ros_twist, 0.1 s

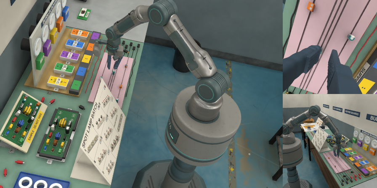R 404 -485 93, 1 0 -100, 97 -22 1, 20. Base. Camera 771 1005 1523, -25 -64 -73, -96 22 15

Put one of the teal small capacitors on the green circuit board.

twist: {linear: {x: -0.022, y: -0.024, z: -0.072}, angular: {x: -0.06, y: 0.08, z: -0.30}}
gripper: {position: 0.020}
cmd_vel: {linear: {x: 0.000, y: 0.000}, angular: {z: 0.00}}
